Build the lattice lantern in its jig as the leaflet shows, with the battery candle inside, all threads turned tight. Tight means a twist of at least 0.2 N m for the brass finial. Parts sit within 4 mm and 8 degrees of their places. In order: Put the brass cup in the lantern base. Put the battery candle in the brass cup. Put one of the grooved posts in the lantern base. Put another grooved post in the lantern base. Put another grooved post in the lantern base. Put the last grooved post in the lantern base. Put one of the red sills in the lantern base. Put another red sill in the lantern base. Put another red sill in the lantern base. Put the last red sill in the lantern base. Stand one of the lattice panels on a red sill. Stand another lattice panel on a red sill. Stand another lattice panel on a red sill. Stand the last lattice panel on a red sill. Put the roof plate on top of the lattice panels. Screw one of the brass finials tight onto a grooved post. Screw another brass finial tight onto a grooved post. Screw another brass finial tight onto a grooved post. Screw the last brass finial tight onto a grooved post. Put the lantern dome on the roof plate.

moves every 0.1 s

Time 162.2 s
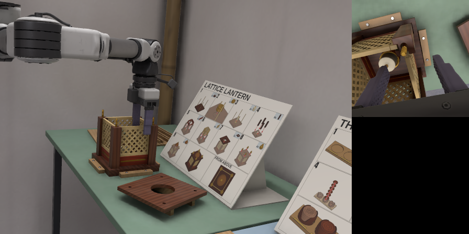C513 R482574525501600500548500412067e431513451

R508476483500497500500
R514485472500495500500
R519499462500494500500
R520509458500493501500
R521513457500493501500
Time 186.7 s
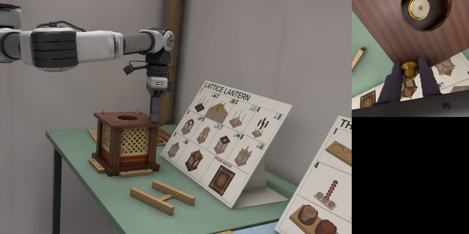C513 R490568529500600500493500600025e438517457

R500500500500558500500
R500500500500559500500
R500500500500559500500
R500500500500559500500
R500500500500559500500e500496501
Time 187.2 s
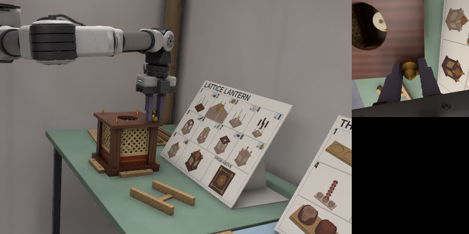C513 R490568529500600500586500551025e437514457

R500500501500559500500
R500500501500556500500
R500500501500542500500
R500500500500527500500
R500500500500521500500
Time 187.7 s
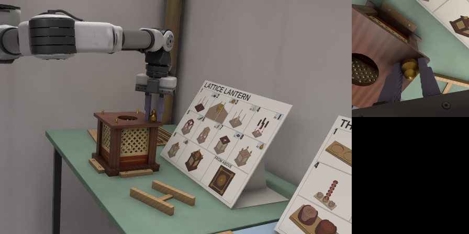C513 R490568529500600500597500475025e437511457

R501500501499520500500
R501500501499519500500
R501500501500522500500
R500500500500536499500e499499499
R500500500500550499500
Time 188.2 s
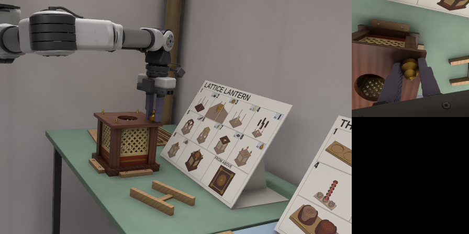C513 R490568529500600500570500429025e437510457

R501500500500557500500
R501500500500558500500
R501500500500558499500
R501500500500559499500
R501500500500559500500
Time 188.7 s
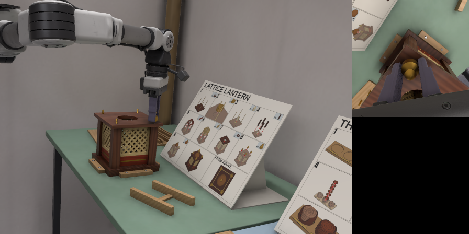C513 R490568529500600500469500405025e436505458

R500500500499559500500
R500500500499559500500e499490502
R500500500500559500500
R500500499500559500500
R500500499499555500500
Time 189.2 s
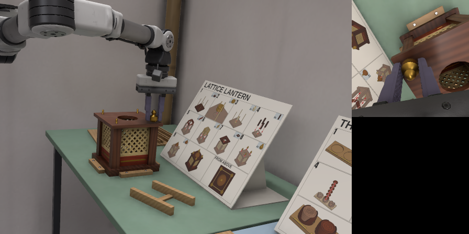C513 R490568529500600500401500485025e435499459

R500500499499534500500
R500500499500512500500
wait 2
R500500499500499500510
R500500499500499500508
R500500499500498500500
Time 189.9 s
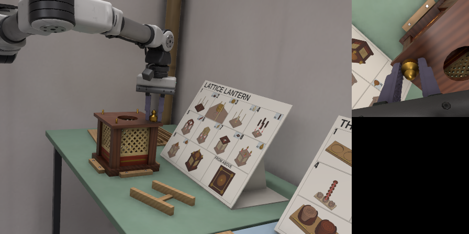C513 R490568529500600500400500504025e435496459

R500500499500494500500
R500500500500474500500
R500500501500453500500
R500501500500444500500e503514498
R500500500500442500500
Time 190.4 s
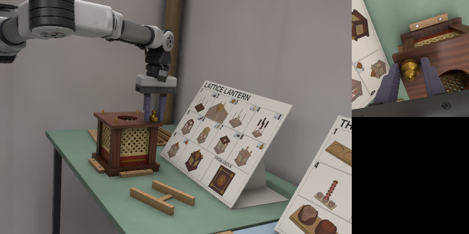C513 R490568529500600500415500448033e436500458

R500500500500442500500
R500500500500442500500
R500500500500442500500
R500500500500441500500e502512499
R500500500500441500500
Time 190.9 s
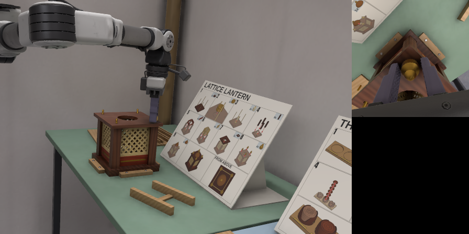C513 R490568529500600500507500400033e436506457

R500500500500442500500
R500500500500442500500
R500500500500442500500
R500500500500442500500
R500500500500442500500
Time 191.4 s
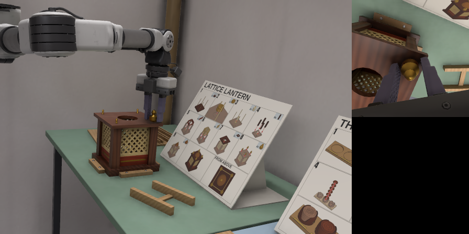C513 R490568529501600500592499461033e437510457

R500500500500442501500e502511500
R500500500500441501500
R500501500500441500500
R500500500500442500500
R500500500500442500500
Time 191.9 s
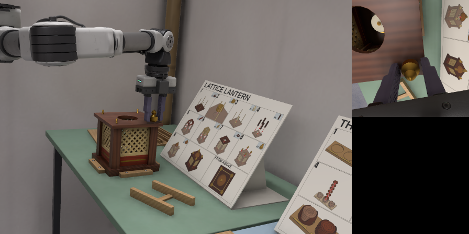C513 R490568529500600499577500564033e437515457

R500500501500442500500
R500500500500442500500
R500500500500442501500
R500500500500442501500
R500500500500445500500
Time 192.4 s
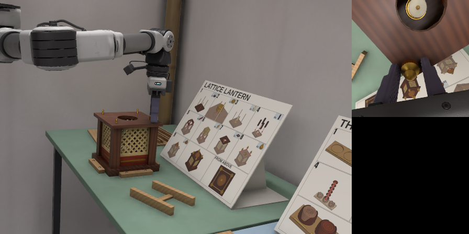C513 R490568529500600500479500598033e438517457

R500500500500466500500
R500500500500488500500
hold
hold
R500500500500500500487
hold
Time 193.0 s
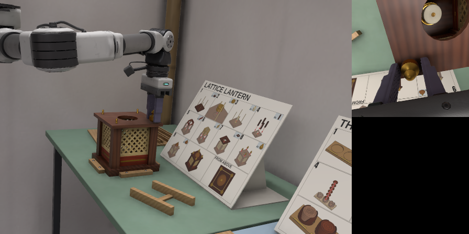C513 R490568529500600500450500586032e438517457

hold
hold
R500500500500505500500e501504501
R500500500500525500500
R500500500500546500494
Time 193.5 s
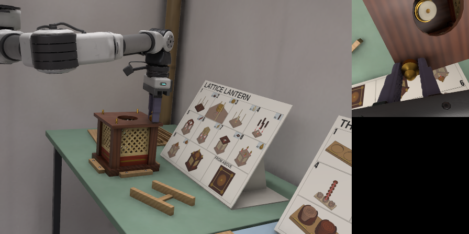C513 R490568529500600500473500596025e438518457

R500500500500556500500
R500500500500558500500
R500500500500559500500
R500500500500559500500
R500500500500559500500e499496499
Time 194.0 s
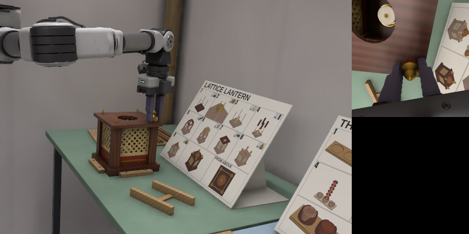C513 R490568529500600500573500568025e437515457

R500500500499558500500
R500500500499558500500
R500500500500559500500
R500500500500559500500
R500500500500558500500
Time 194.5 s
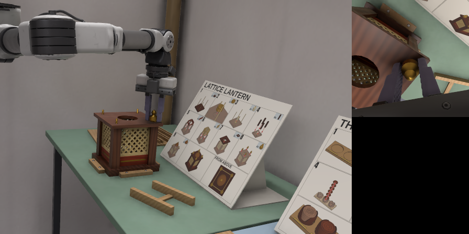C513 R490568529500600500594500465025e437511457

R500500500500558500500e500496501
R500500500499559500500
R500500500499559500500
R500500500500559500500
R500500500500559500500
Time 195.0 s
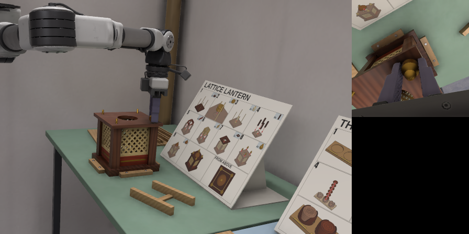C513 R490568529500600500522500403025e436508457

R500500500499558500500
R500500500499558500500
R500500500499559500500
R500500500499559500500e499490502
R500500500499558500500
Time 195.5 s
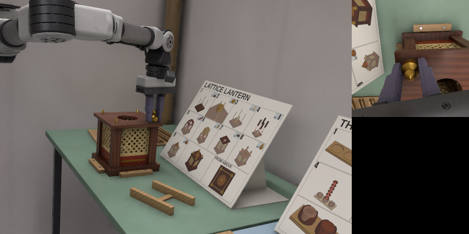C513 R490568529500600500423500436025e436502458

R500500500499558500500
R500500500500555500500
R500500500500535500500
hold
hold
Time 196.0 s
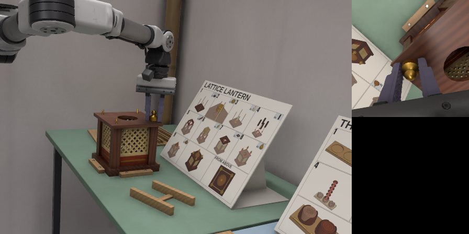C513 R490568529500600500400500505025e435497459

hold
R500500500500500500510
R500500500500499500508
hold
R500500500500494500500
R500500500500474500500
R500500500500454500500e502513497
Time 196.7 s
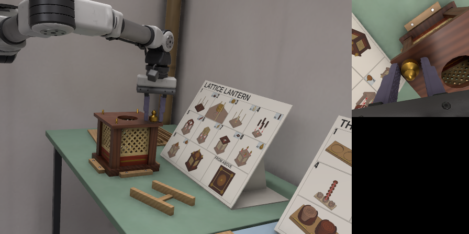C513 R490568529500600500402500478033e435498459

R500500500500444500500
R500501500500442500500
R500500500500442500500
R500500500500442500500
R500500500500442500500
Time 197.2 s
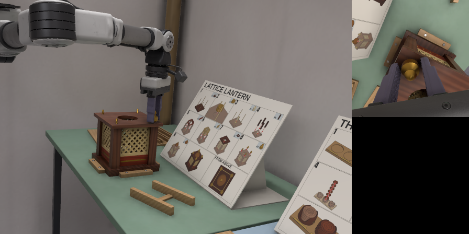C513 R490568529500600500474500403033e436504458

R500500500500441500500e501512498
R500500500500441500500
R500500500500442500500
R500500500500442500500
R500500500500442500500
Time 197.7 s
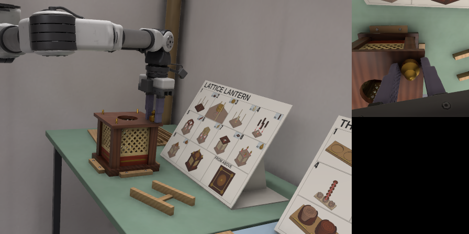C513 R490568529500600500574499433033e437510457

R500500500500442500500
R500500500500442500500
R500500500500441500500e501509500
R500500500500441500500
R500500500500442501500
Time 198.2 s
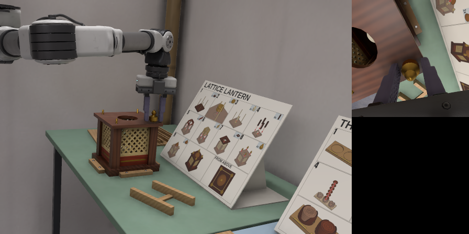C513 R490568529501600500593499536033e437514457

R500500500500442501500
R500500500500442500500
R501500500500442500500
R500500500500442500500
R500500500500442500500
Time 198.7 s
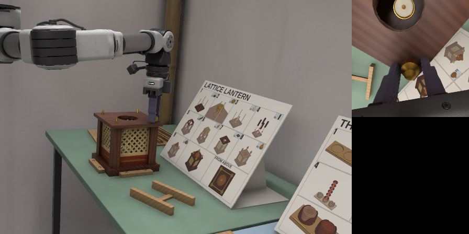C513 R490568529501600500512500599033e437516457

R500500500500441500500
R500500500500445500500e500507499
R500500500500466500500
R500501500500488500500
R500501500
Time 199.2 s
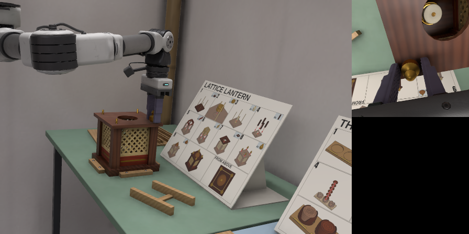C513 R490568529501600500450500587033e438518457

hold
R500499500500501500487
hold
hold
hold
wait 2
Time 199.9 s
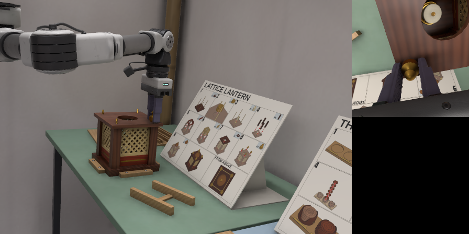C513 R490568529501600500451500587025e438518457

R500500500500504500500
R500500500500524500494
R500500500500546500500
R500500500500556500500
R500500500500558500500
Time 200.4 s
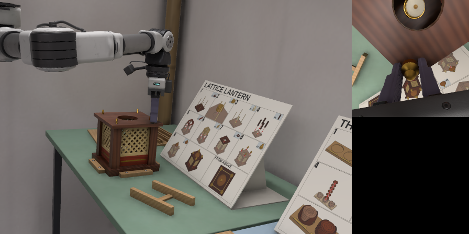C513 R490568529501600500505500600025e437517457

R500500500500559500500
R500500500500559500500
R500500500500558500500
R500501500500558500500
R500501500500559500500
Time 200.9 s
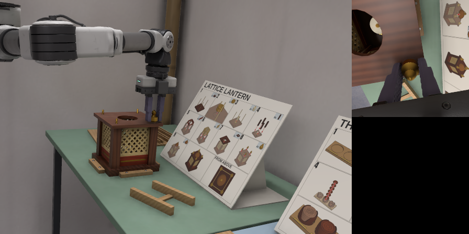C513 R490568529501600500586500551025e437514457

R500501500500559500500e500497501
R500501500500559500500
R500501500500559500500
R500501500500558500500
R500501500500558500500
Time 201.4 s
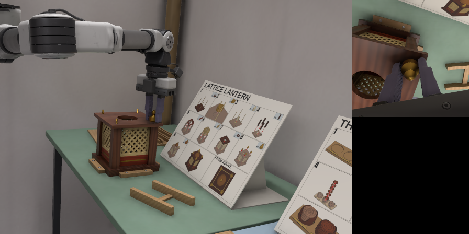C513 R490568529500600500578500437025e437510457

R500501500500559500500
R500501500500559500500
R500501500500558500500e500495501
R500501500500558500500
R500501500500559500500
